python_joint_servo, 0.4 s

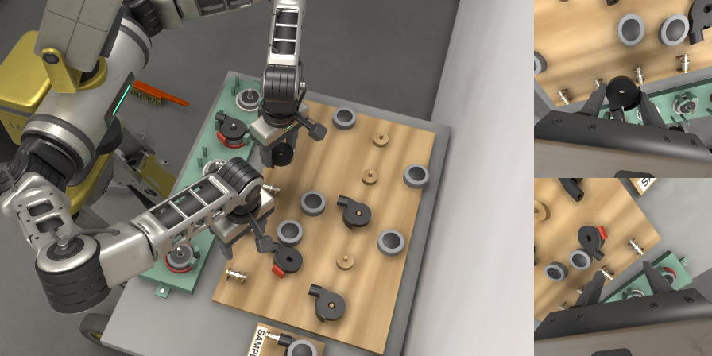R joints 126 36 -120 110 -64 75 -87, 401 -141 110, 0 0 -100, -50 -87 0, 68. L joints 103 28 -91 104 102 -92 47, 401 68 109, 0 0 -100, -49 -87 0, 56. Torso joints 349. Base. Camera 610 -626 1174, -17 50 -85, 95 32 0
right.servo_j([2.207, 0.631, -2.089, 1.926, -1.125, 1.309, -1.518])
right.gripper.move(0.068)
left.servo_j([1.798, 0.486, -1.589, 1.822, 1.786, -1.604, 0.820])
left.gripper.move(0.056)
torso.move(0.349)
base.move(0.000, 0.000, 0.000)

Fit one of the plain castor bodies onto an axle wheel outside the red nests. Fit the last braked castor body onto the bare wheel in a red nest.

right.servo_j([2.121, 0.548, -2.062, 1.723, -1.095, 1.340, -1.621])
right.gripper.move(0.074)
left.servo_j([1.810, 0.467, -1.561, 1.998, 1.813, -1.586, 1.017])
left.gripper.move(0.043)
